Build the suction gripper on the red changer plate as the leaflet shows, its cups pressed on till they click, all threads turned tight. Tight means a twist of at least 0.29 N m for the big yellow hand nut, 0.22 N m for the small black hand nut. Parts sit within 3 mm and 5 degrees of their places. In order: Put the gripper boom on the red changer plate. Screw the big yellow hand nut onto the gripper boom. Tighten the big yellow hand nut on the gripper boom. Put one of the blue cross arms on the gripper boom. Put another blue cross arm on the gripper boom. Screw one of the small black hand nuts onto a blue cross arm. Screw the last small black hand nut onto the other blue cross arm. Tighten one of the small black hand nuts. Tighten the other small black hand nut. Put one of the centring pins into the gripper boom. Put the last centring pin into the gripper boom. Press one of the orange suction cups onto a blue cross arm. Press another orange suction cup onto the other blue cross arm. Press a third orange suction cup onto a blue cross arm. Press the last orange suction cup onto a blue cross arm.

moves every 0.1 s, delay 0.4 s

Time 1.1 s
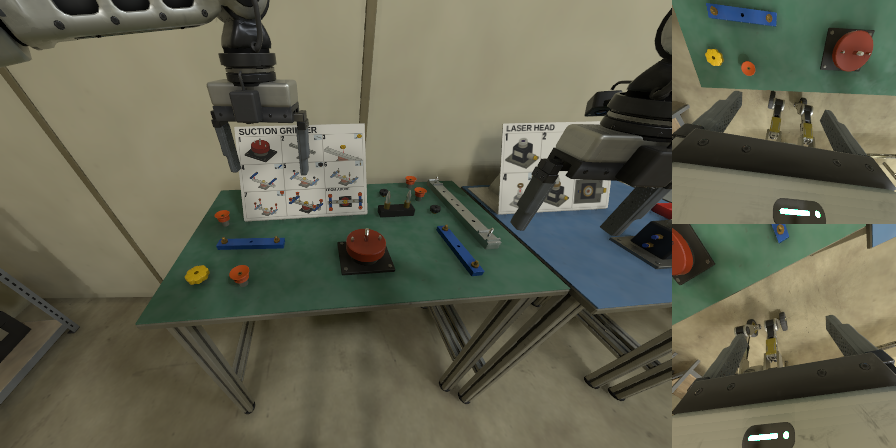C538 R579549309500600500600500491110e609486244 L471541338500600500600500491110e416497292 E505538

hold
R501500500
R504499499500501500500
R509498498501503499500
R515497496501505499500
R520497494502507499500e506502486
R525497492502508499500e507502482
R529497490502510499500e509505479
R532497487502511499500e511508477
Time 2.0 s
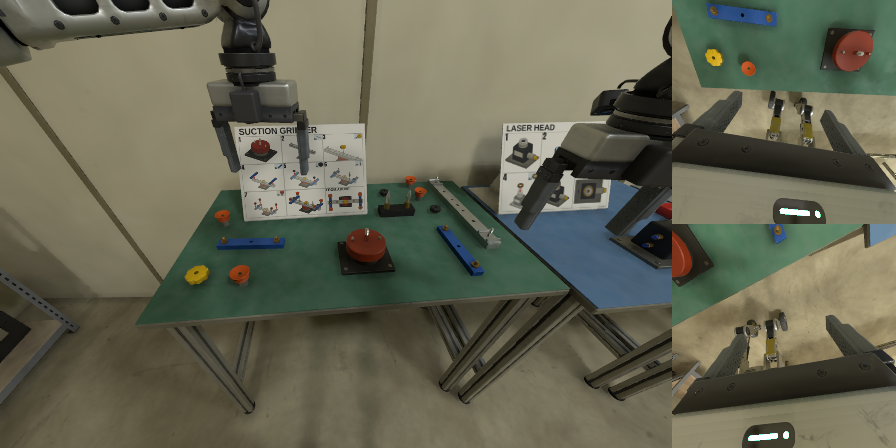C538 R581549309500600501599500489110e610486243 L471541338500600500600500491110e416497292 E505538

R534499485502512500500e512511475
R534502483502513500500e512514474
R533506481501514501500e513518474
R531510480501513502500e513521475
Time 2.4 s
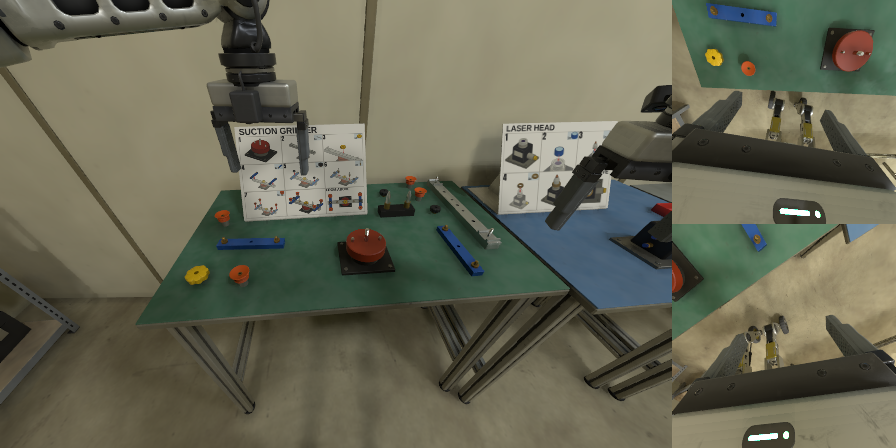C538 R591547306502600503597499477110e613488236 L471541338500600500600500491110e416497293 E505538

R528514480501512503500
R523517481500512503500
R517521484499511504500e512530484
R512524487499509505500e512534488
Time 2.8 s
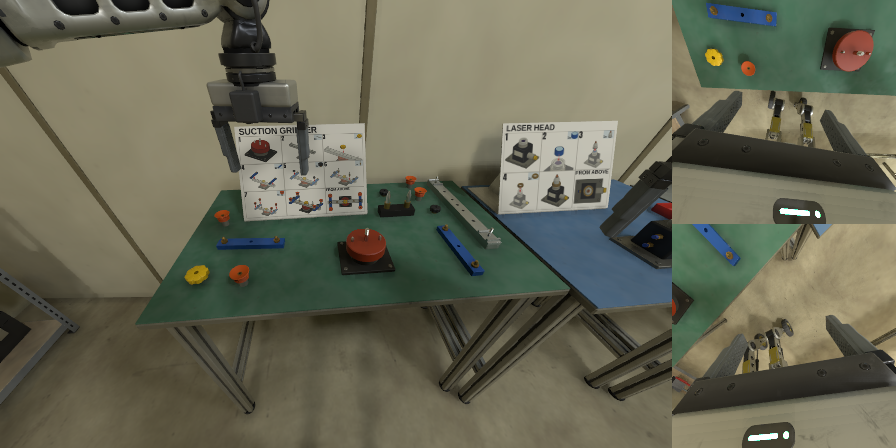C538 R606548299502600506591501459110e619494225 L471541338500600500600500491110e416497293 E505538

R506526490498506505500e511536493
R501526494498505504500e509535499
R495526499498503504500e507532504
R490524503498501503500e506530510
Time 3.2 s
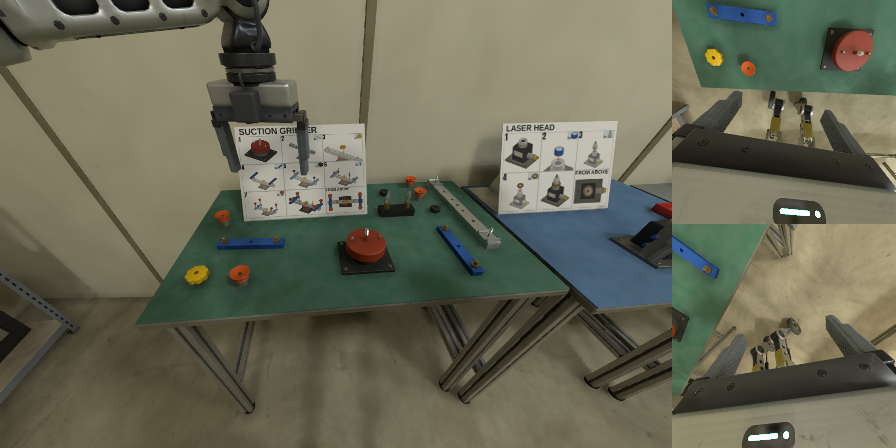C538 R616555291497600507582506444110e624506216 L471541338500600500600500491110e416497293 E505538

R487522507498500502500e506530514
R485519510498498501500e505527518
R483516512498497500500
R482513512498496499500
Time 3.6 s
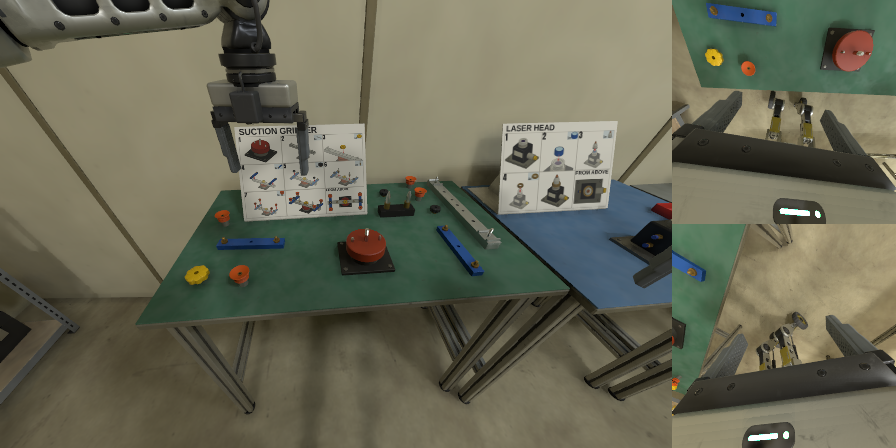C538 R616566288490599505577511438110e628520214 L471541338500600500600500491110e416497293 E505538

R482510513499496498500e500514522 Le500500500
R483506514500495497500e500508520
R484503514500495496500e499505522
R485503512500496496500e498504521
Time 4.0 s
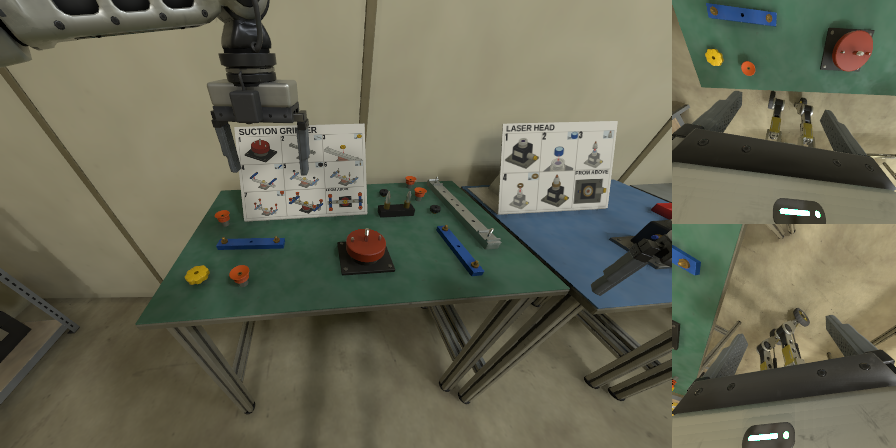C538 R610575292488599502579510439110e630532221 L471541338500600500600500491110e416497292 E505538

R488501511500496496500e498503518
R490500509500496496500e498501515
R492499507500497497500e498501512
R494499505501498498500e498500509
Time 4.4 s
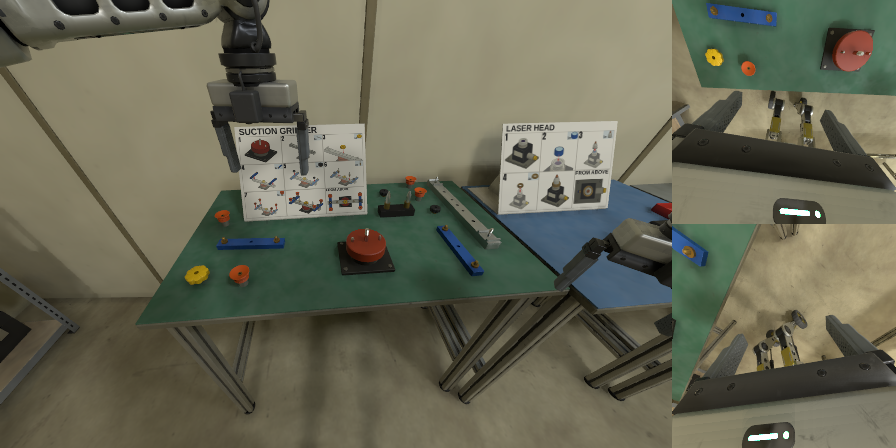C538 R603578298493600500583506444110e630537231 L471541338500600500600500491110e416497293 E505538

R496500504501499498500e499499506
hold
hold
hold
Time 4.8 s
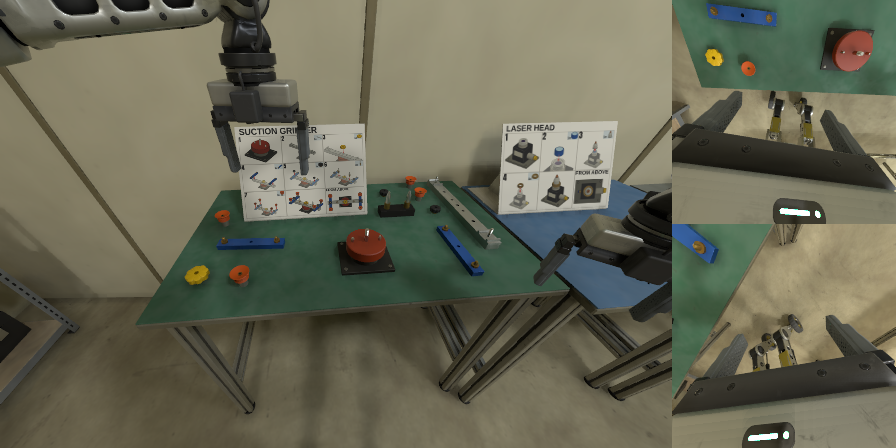C538 R598578302498600499586501449110e629538238 L471541338500600500600500491110e416497292 E505538

B500500497
B500500485
B500500467
R501500499 L502500500 B500500450
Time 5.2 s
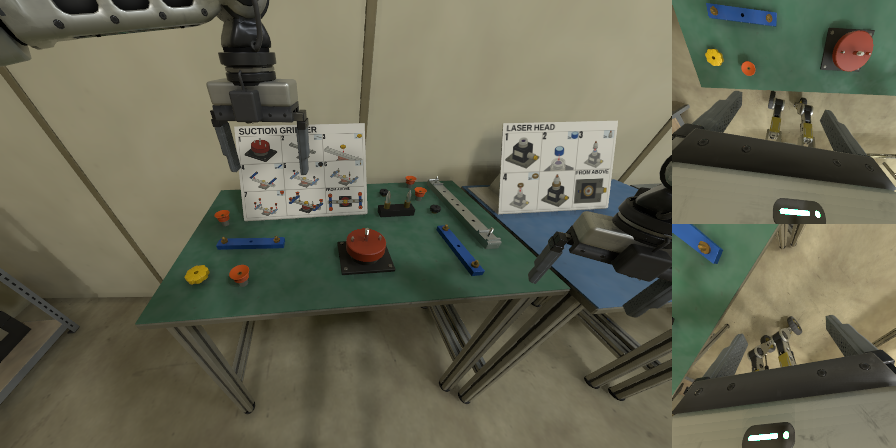C538 R597578303500600500586500449110e628537239 L471541338500600500600500491110e416497292 E505538

R502500499 B500500441
B500500439
B500500445
B500500457
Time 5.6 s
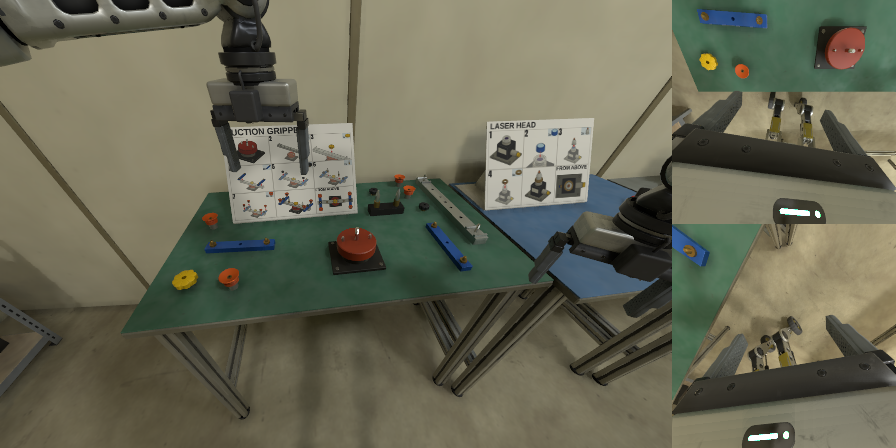C538 R597577303500600500586500449110e628537241 L471541338500600500600500491110e415497291 E505538

B500500476
L499500500 B503500492
R498500501 L498500500 B512500498
B525500495
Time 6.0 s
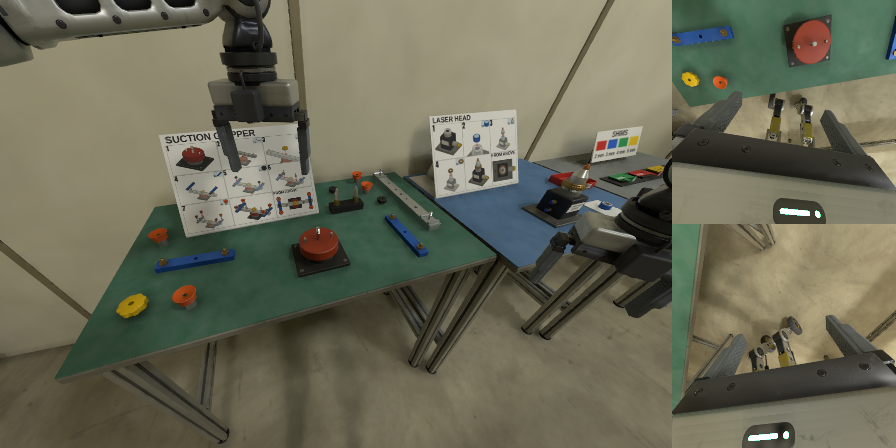C538 R598578302500600500586500449110e628537241 L472541338500600500600500491110e415497291 E505538

B539500491
B550499488
B557499486
B562499484
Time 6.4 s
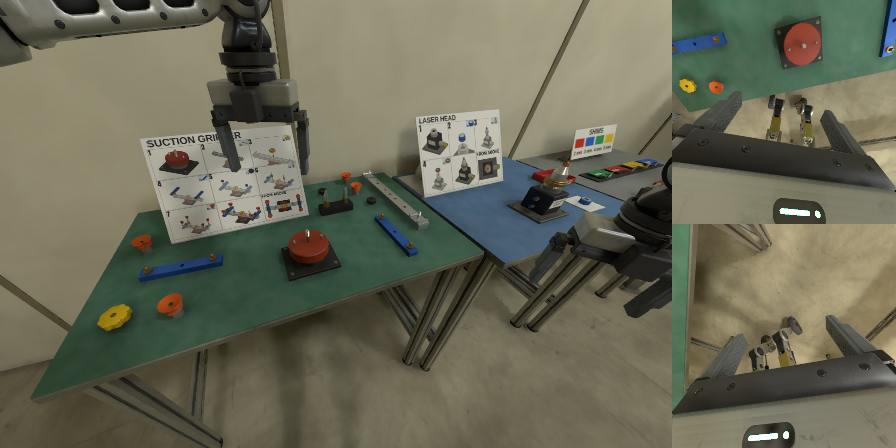C538 R597577303500600501586500449110e628537238 L471540338500600501600500491110e417497292 E505538

B564499484
B563499484
B558499485
B550500487
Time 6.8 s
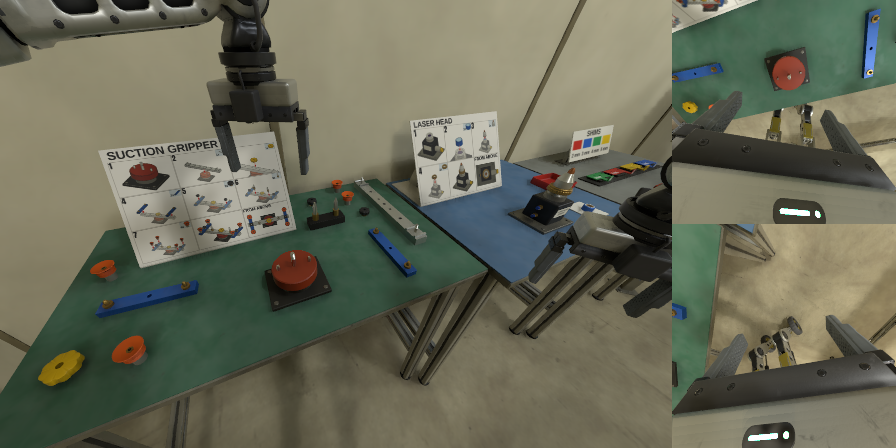C538 R597578303500600500586500449110e628537236 L471541338500600500600500491110e416497289 E505538

B540500490
B529500493
B515500496
B505500502
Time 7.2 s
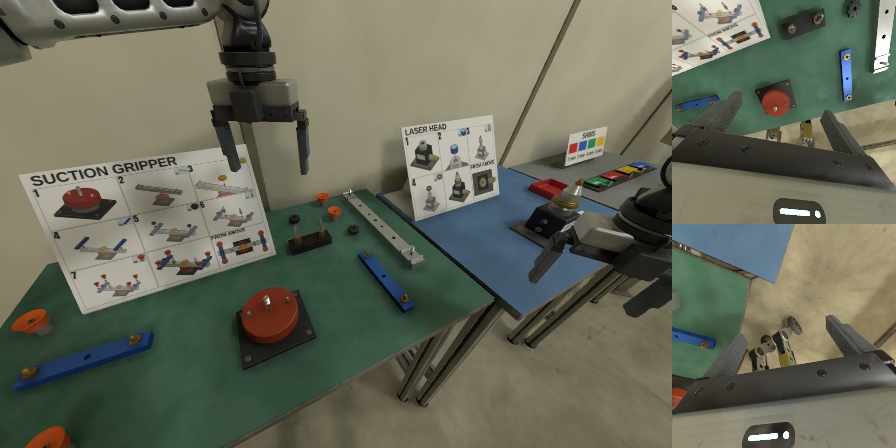C538 R597578303500600500586500449110e628537236 L471541338500600500600500491110e416497289 E505538

B502500513
B505500527
R499500502 L499501502 B509500542
L498501501 B512500554
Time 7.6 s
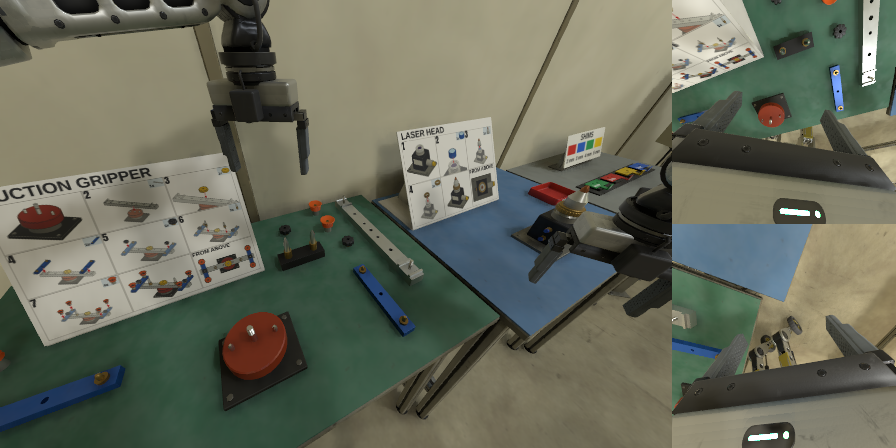C539 R597578303500600500586500449110e628537238 L471541338500600500600500491110e416497292 E505538

R499500501 B514501563
B515501569
B516501574
B517501576
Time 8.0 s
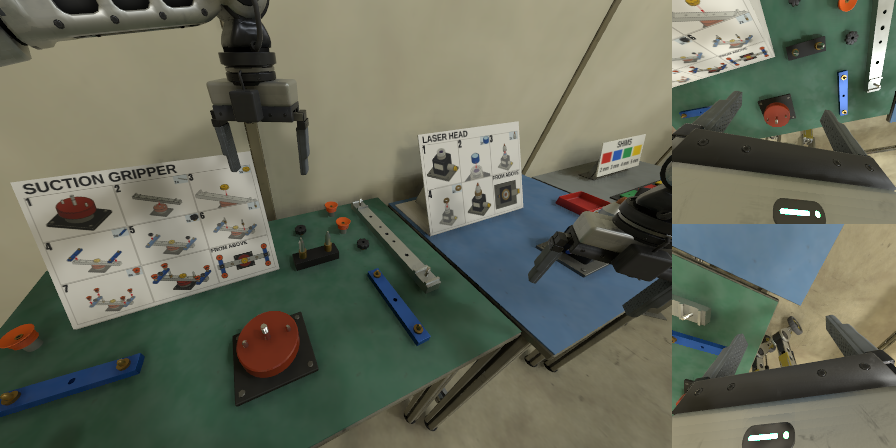C538 R597578303500600500586500449110e629537236 L471541338500600500600500491110e418497294 E505538

R500500500500499500500 B516501574
L499500500 B515501569
R500500500500500500500 B513501561
B511501551
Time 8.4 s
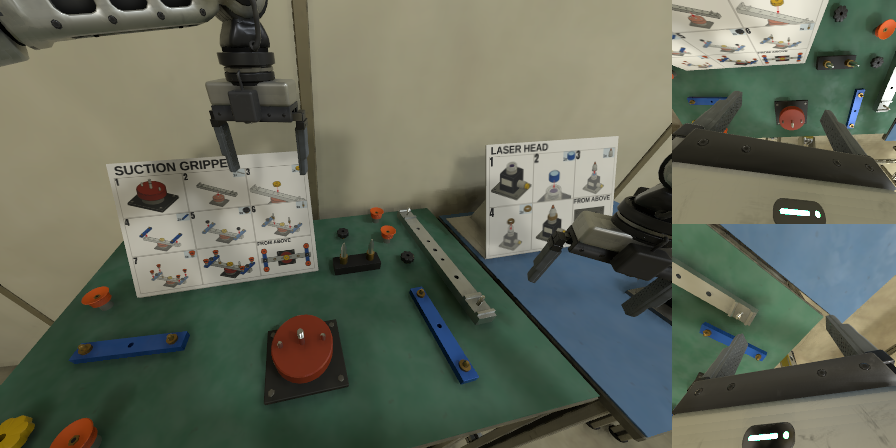C538 R597578303500600500586500449110e629537235 L471541338500600500600500491110e418497294 E505538

R500500499 L501500500 B508500539
B505500526
B502500511
R501500499 L502500500
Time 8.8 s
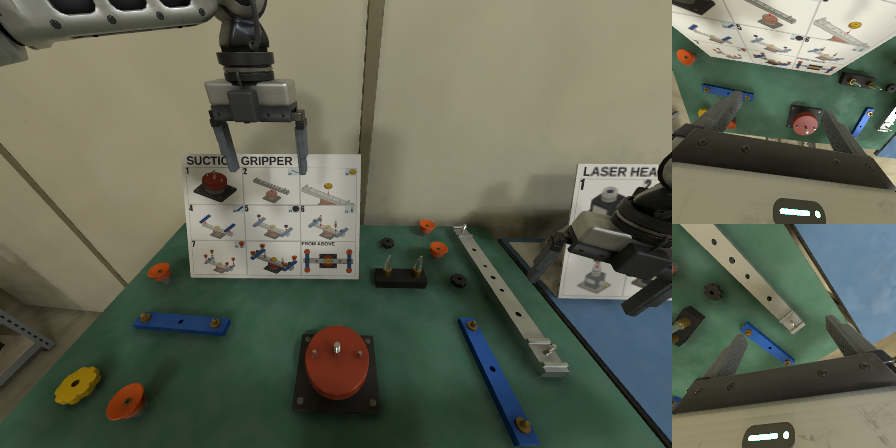C538 R597578303500600500587500450110e629537236 L471541338500600500600500491110e417497293 E505538

hold
hold
hold
R500500502500504500460 L489501495500496500500
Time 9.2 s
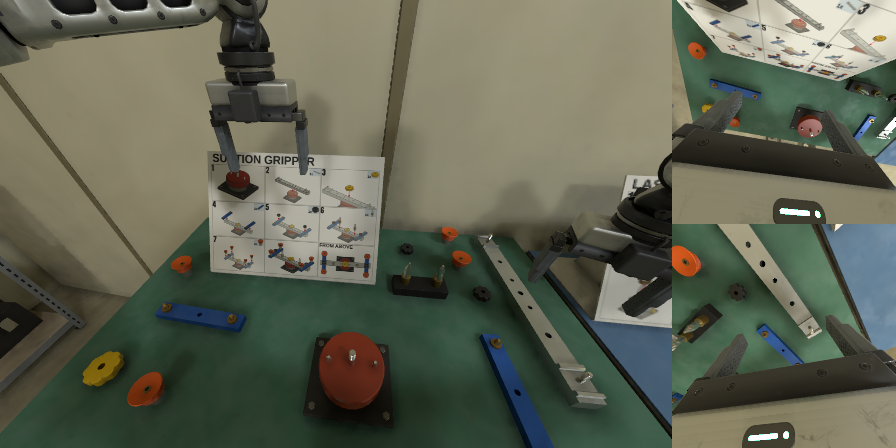C538 R597578303500600500586500450110e628537239 L471541338500600500600500491110e416497292 E505538

R501501503500509500500 L477503490500492500500
R501501505500514500500 L463506484500487500500
R501502507500517500500 L454510480500483500500
R502502508500519500500 L451513478500481500500
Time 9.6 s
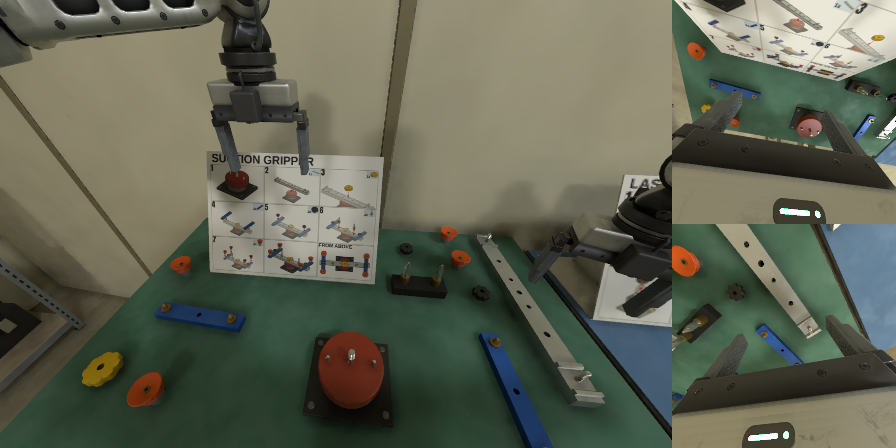C538 R597578303500600500586500449110e628537239 L471541338500600500600500491110e417497293 E505538

R502503507500519500500 L451515477499481500500e459514469
R502504507500519500500 L451517478499481500500e462516467
R502504507500519500500 L452519478499482500500
R502504507500519499500 L452521479500482500500
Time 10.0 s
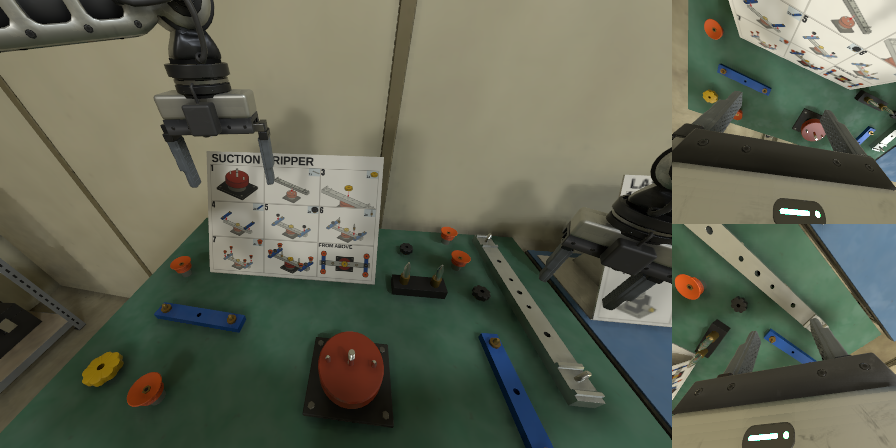C538 R598578305500600500573500432070e628538241 L455544331500600501599500512110e403499286 E505538

R502504507500519499500 L452522479500481501500
R501504506500519500500 L454524479499481501500
R502504507500519500500 L455526479499482500500
R502505507500519500500 L457530481500482500500
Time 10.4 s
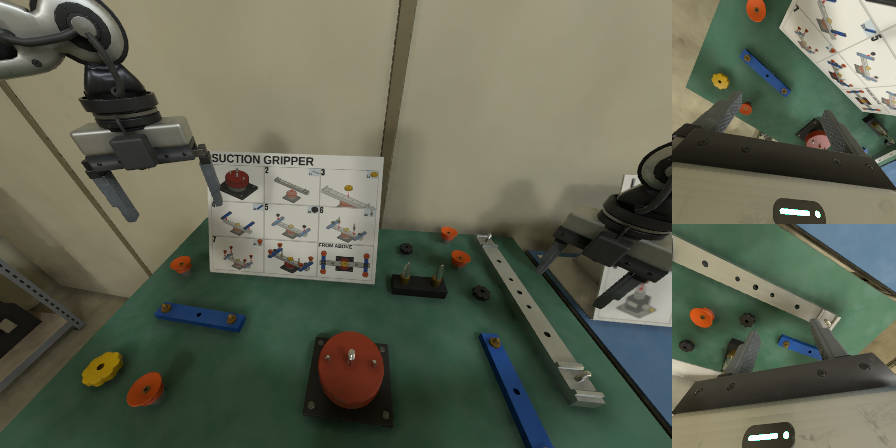C538 R599580308500600500551500414070e627538243 L434552321501600500592499539110e386507272 E505538

R502505506500519500500 L461532483500482501500
R502505506501519500500 L474528488500486501500
R502505506501519500500 L486522493500491500500
R502505506500519500500 L495512498500495500500
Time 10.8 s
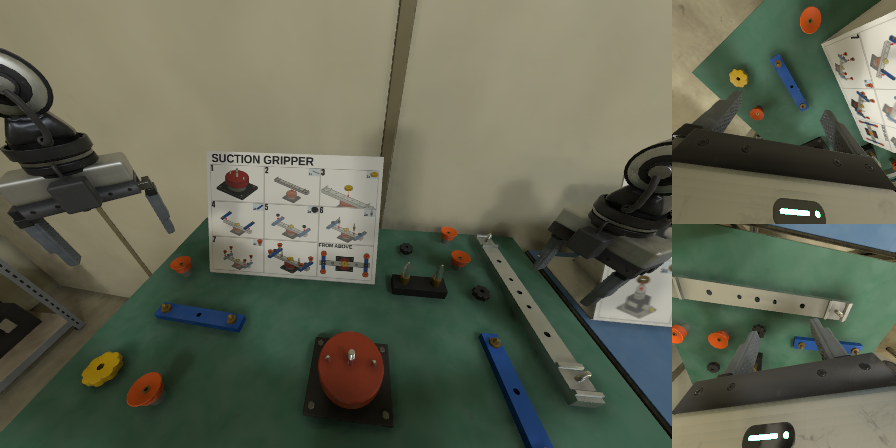C538 R600582311500600499525499403070e626540245 L414562312501600500578499563110e375521257 E505538

R502505506500519500500
R501505506500519500500 L500500500
R501505506500519500500
R501505506500519500500
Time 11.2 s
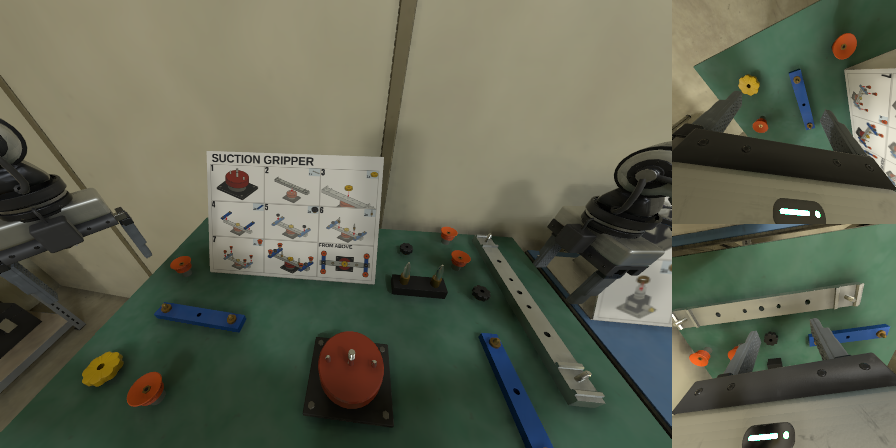C538 R600584314500600500497500400070e626541247 L405573308500600500565499576110e371532246 E505538

R502506506500519500500
R502506506500519500500
R501506506500519500500
R501505506500519500500
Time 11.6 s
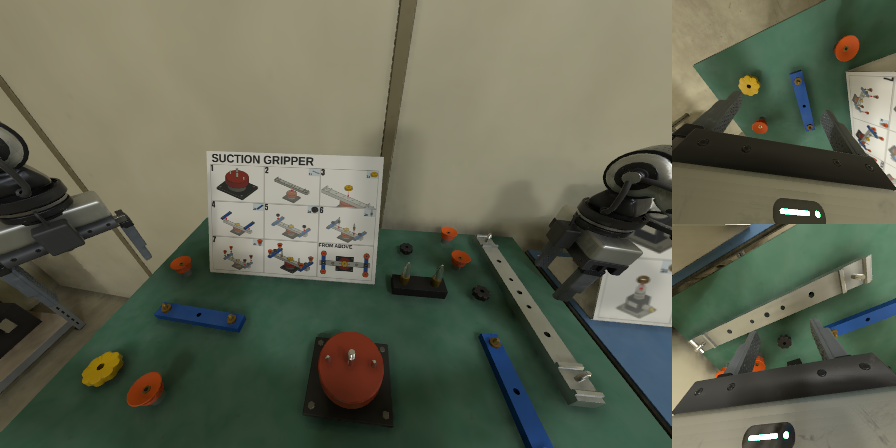C538 R601586316500600500469500405070e625542249 L404574308500600500565500576110e371532245 E505538

R502505505500519500500
R502506505500519500500
R501506506500519499500e499499502
R501506506500519499500
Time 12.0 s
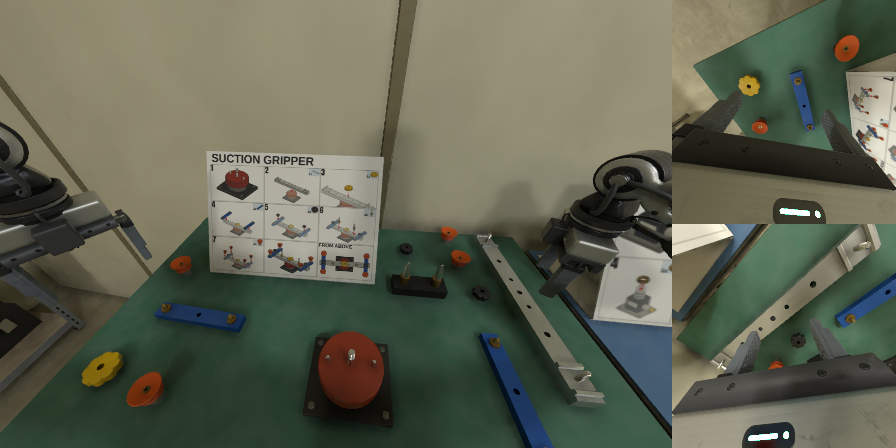C538 R601588319500600500443499418070e624543251 L404574308500600500565500576110e371532245 E505538

R502506505501519500500
R502507504500519500500
R501506505500519500500
R500506505500519500500
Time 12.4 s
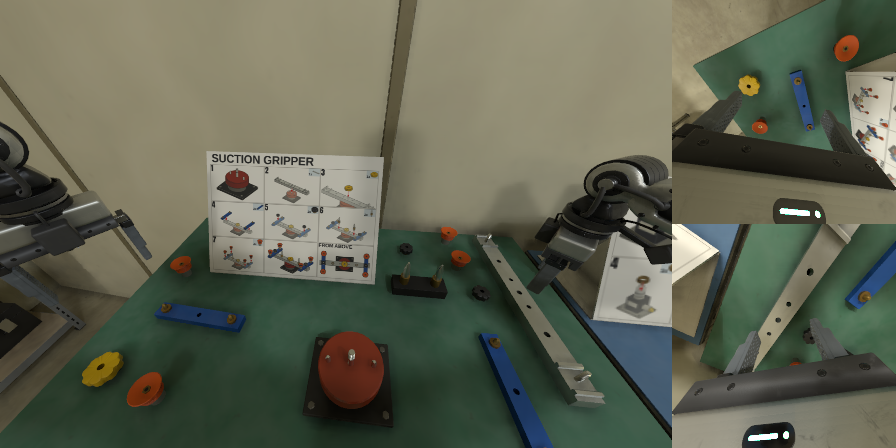C538 R602591321500600500422500437070e623544253 L404574308500600500565500576110e371533245 E505538

R501506505500519500500
R502507504500519500500
R501507504500519500500
R501508503500519500500
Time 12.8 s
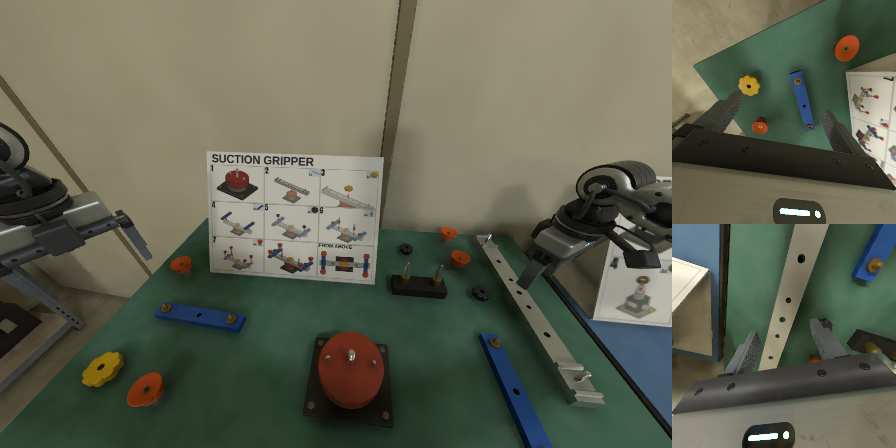C538 R603594323500600500408500462070e623545254 L404574308500600500565500576110e371532245 E505538

R501507503501518500500
R500505502501514500500
R500503500500509500500
R500502500
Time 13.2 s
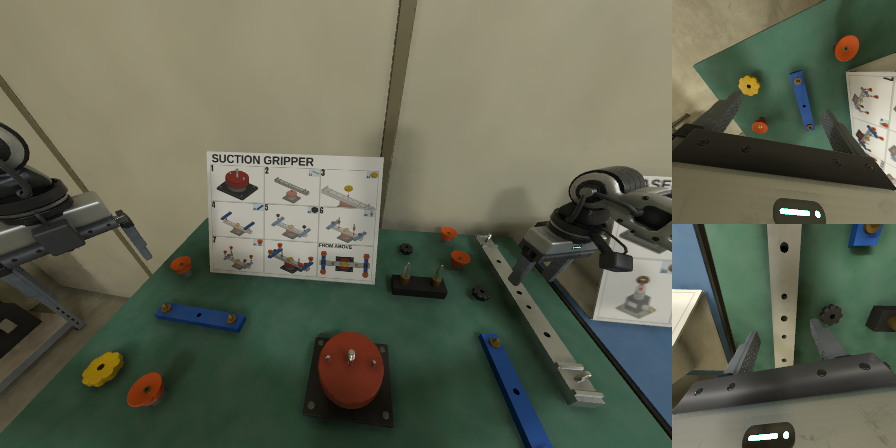C538 R603597325500600500401500489070e622546255 L404574308500600500565500576110e371532245 E505538

R500501500500501500500
hold
hold
hold
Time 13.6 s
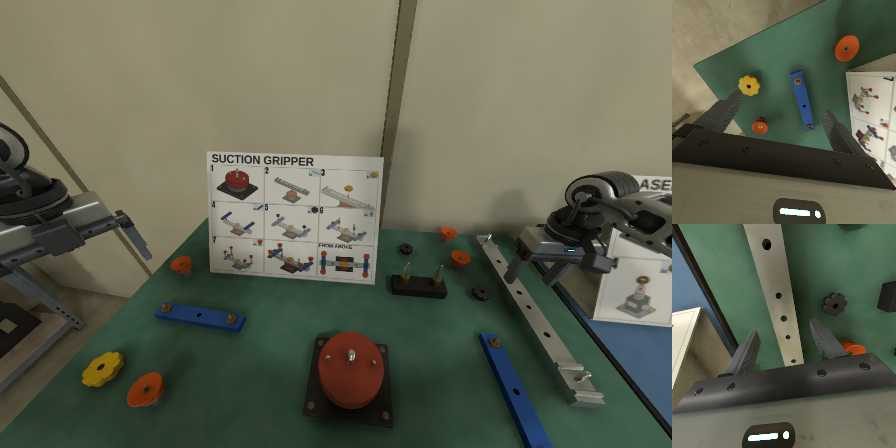C538 R603599326500600500400500508070e621547256 L404574308500600500565500576110e371532245 E505538

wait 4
R500511498500501499500
R499521497
R499526497500501500500
R500524499
R500518500
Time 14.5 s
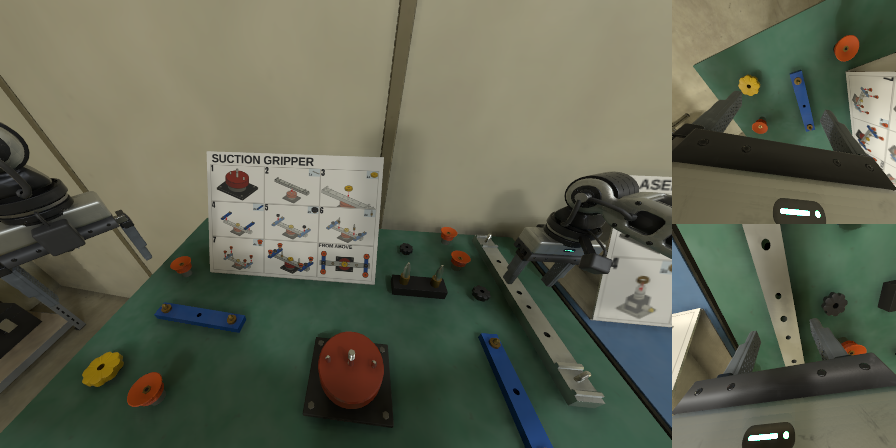C538 R603599326500600500400500508070e621547256 L404574308500600500565500576110e371532245 E505538

R500512500
R500506500
hold
hold
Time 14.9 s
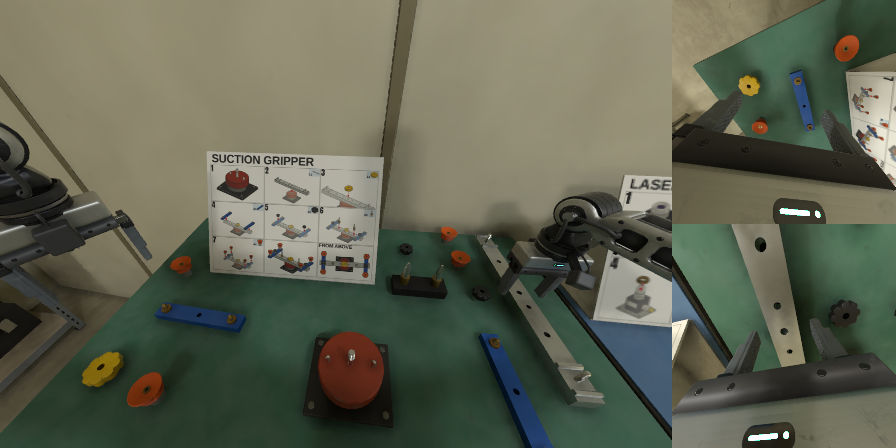C538 R603609325500600500400500509070e621550255 L404574308500600500565500576110e371532245 E505538

R500500500
hold
hold
R500500500500500500460
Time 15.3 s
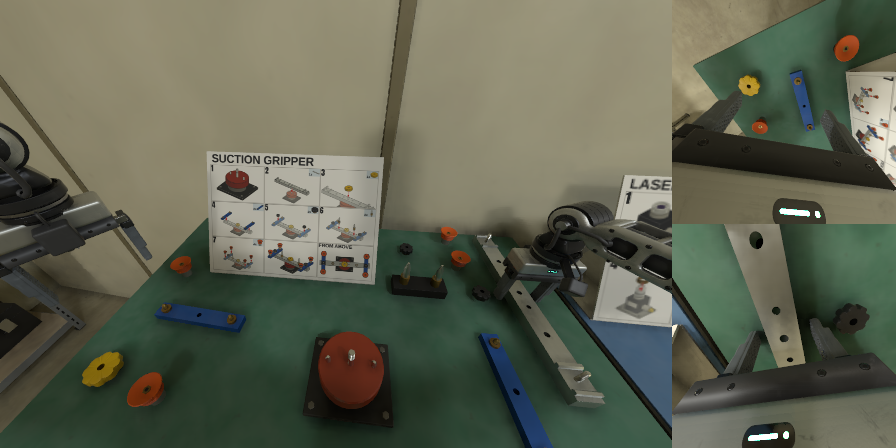C538 R603612325500600500400500509070e621551255 L404574308500600500565500576110e371532245 E505538

R500500500500500500460
R500500500500500500460
hold
hold
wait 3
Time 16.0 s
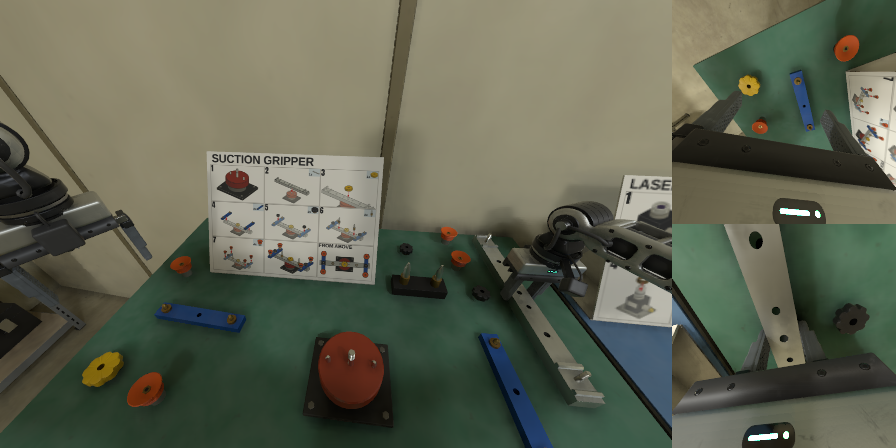C538 R603612325500600500400500509040e621551255 L404574308500600500565500576110e371532245 E505538

R500489500499497500500
R499476500499494500500
R496458500500489500500
R491443498501485500500
R486441495501482500500
R480445493501482500500
R473452489501483500500
R466456487501483501500
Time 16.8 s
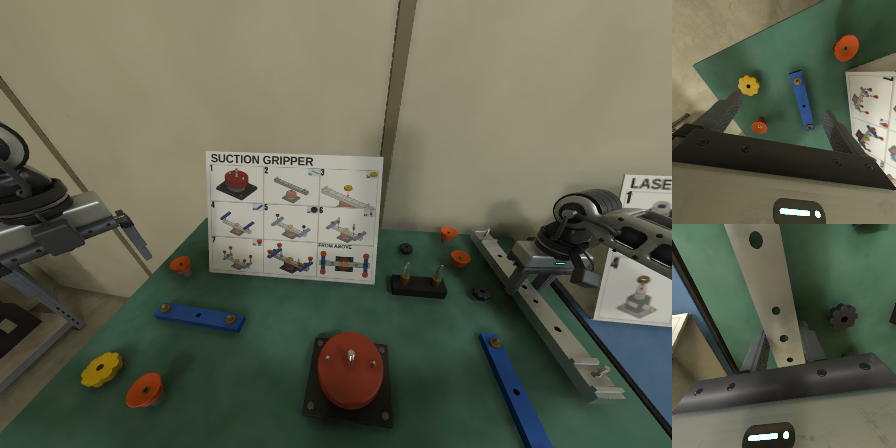C538 R602604324500600499400500500040e621549255 L404574308500600500565500576110e371532245 E505538

R461463485500482501500e498484508
R457468484500482500500e497479510
R454475482500482500500e495478512
R451480481500482501500e493480513 Le499499500
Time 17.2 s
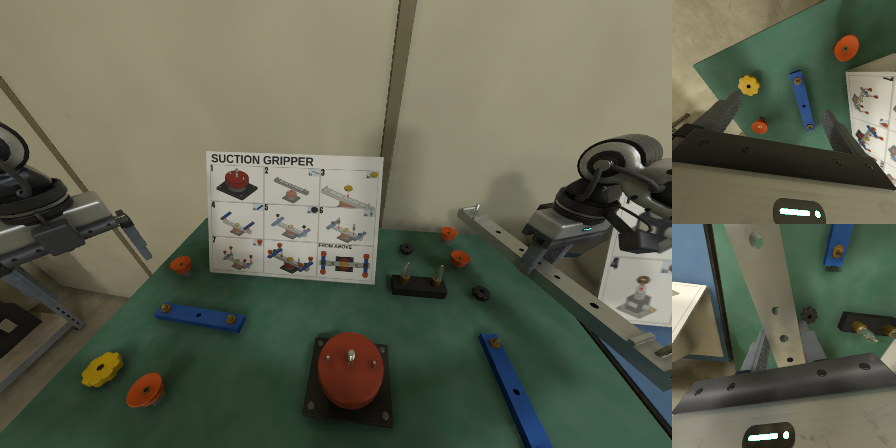C538 R594582321501600499404500474040e622543256 L404574308500600500565500576110e371532245 E505538

R450486480500482501500e490484516
R450490480500482500500e488483518
R449494479500483500500e484486522
R448497480500483501500e481492525
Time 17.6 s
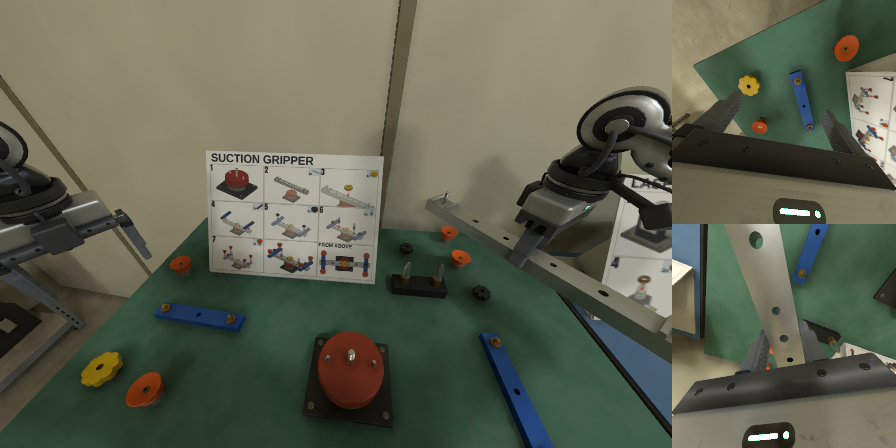C538 R577569314501600500414500449040e620535260 L404573308500600500565500576110e371532245 E505538

R449501480500482501500e476497528
R449504480500482500500e472499530
R450506480500482500500e469501530
R450508480500482501500e464500529
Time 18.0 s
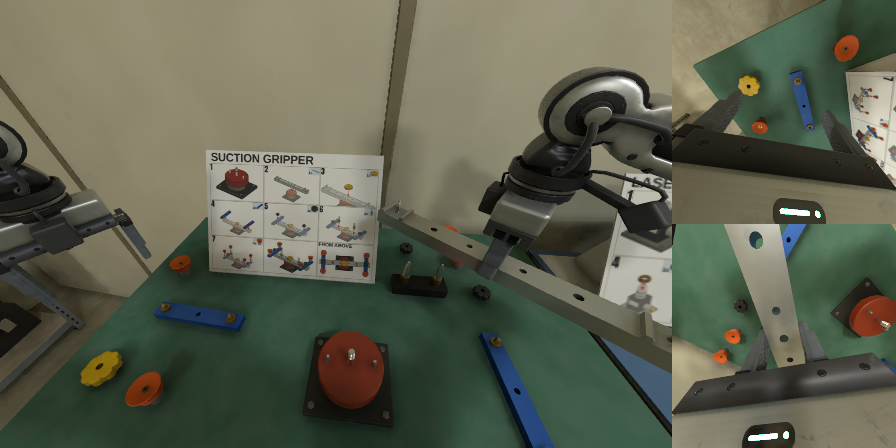C538 R556565305501600500430500428040e615528268 L404573308500600500565500576110e371532245 E505538

R451512480500482501500e463502527 L500500500
R452514480500482501500
R454518481500482500500
R458520483500483500500
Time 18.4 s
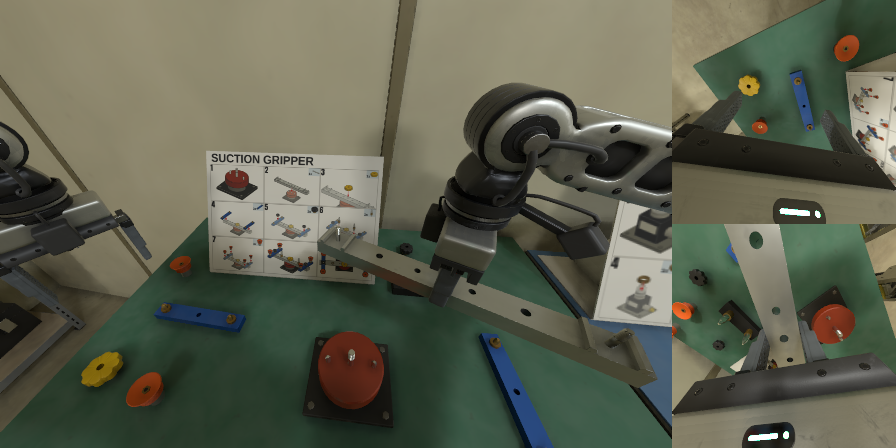C538 R535568297501600500452500412040e603528281 L404574308500600500565500576110e371532245 E505538

R470518488499488501500
R484513493500493501500
R494507498500497501500
R498502499500498500500
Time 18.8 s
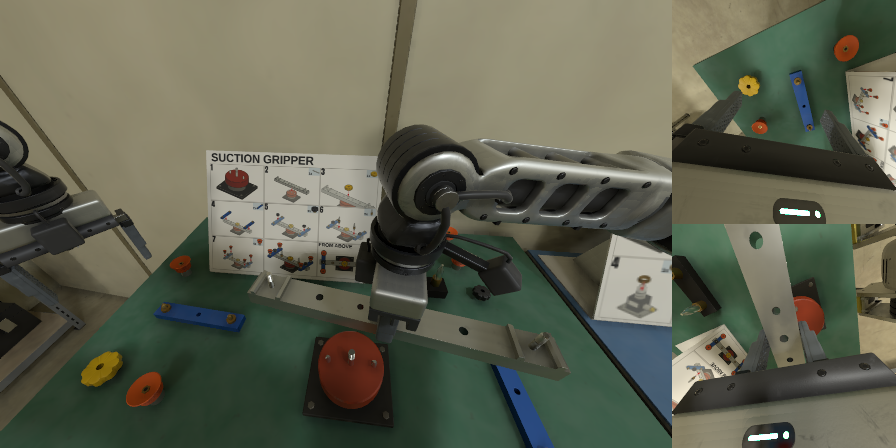C538 R515575288501600500477500403040e586530292 L405573308500600500565500576110e371532245 E505538

hold
R500498500
hold
hold
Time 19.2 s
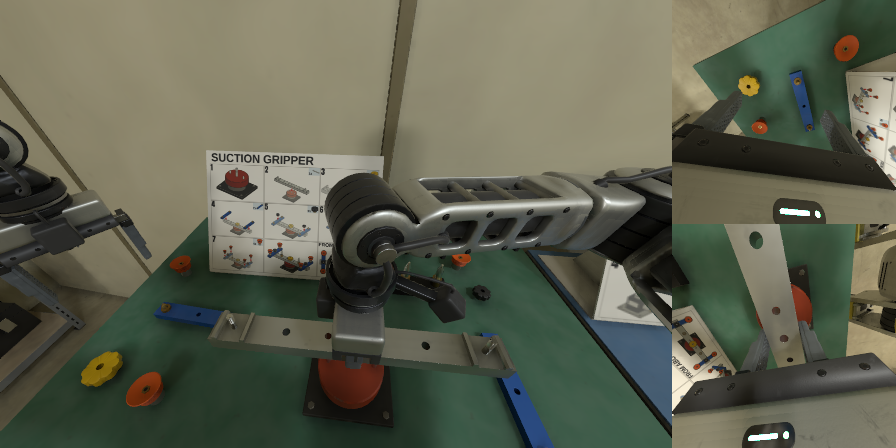C538 R506582285500600500490500400040e577534295 L404573308500600500565500576110e371532245 E505538

hold
hold
hold
hold
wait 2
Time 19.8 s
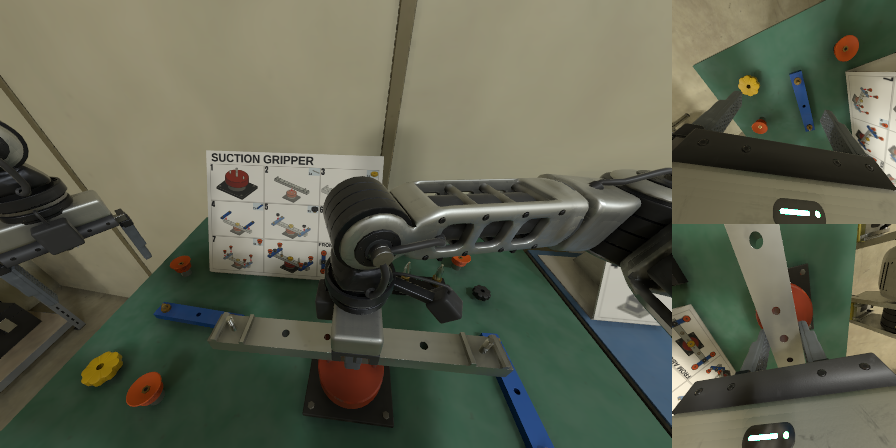C538 R506583285500600500491500400040e577534295 L405573308500600500565500576110e371532245 E505538

hold
R500501499
R499505499500501500500
R499508499
R499508499
R500507499
R500506500
R500504500
R500502500
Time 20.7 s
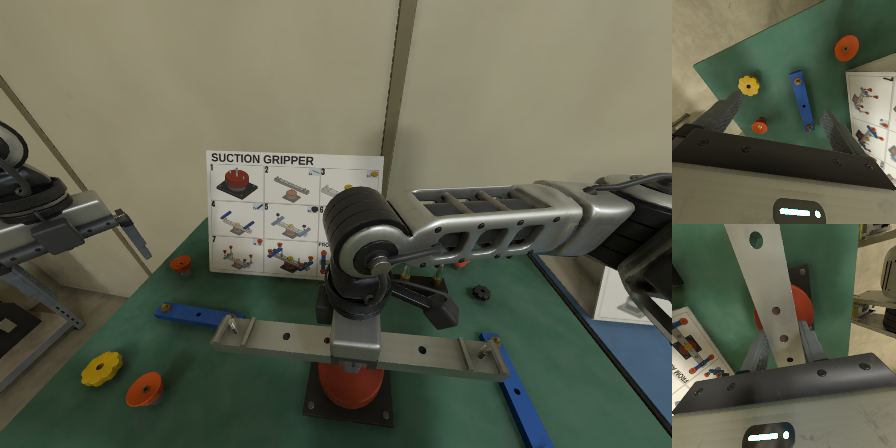C538 R506586285500600500490500401040e577536295 L405573308500600500565500576110e371532245 E505538

R500501500
R500500500
R500499500
hold
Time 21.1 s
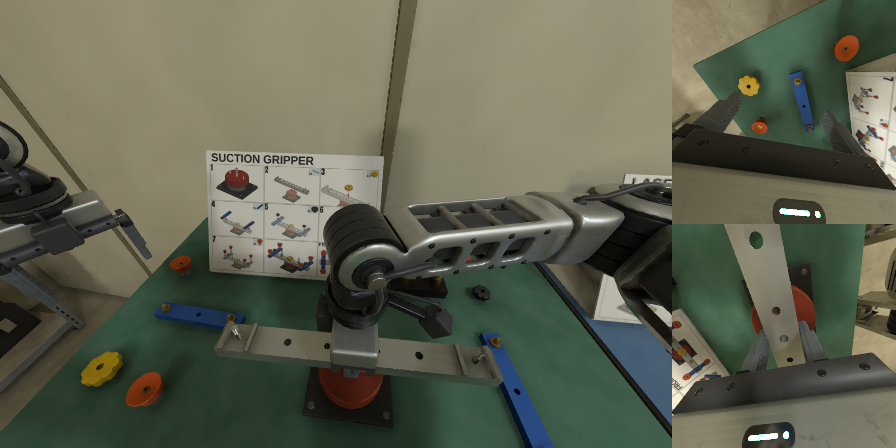C538 R506590285500600500490500401040e577538295 L405573308500600500565500576110e371532245 E505538

hold
hold
R500503499
R500508499
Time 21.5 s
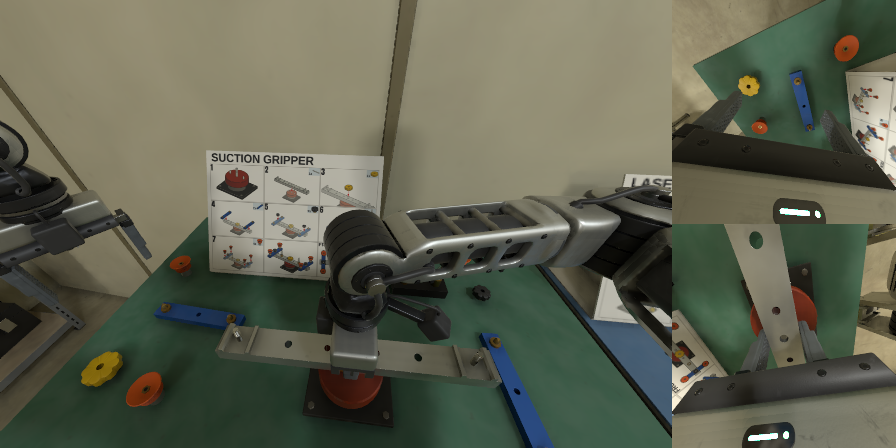C538 R506591285500600500490500401040e577539295 L405573308500600500565500576110e371532245 E505538

R500509499
R500507499500500500500
R500503500
hold
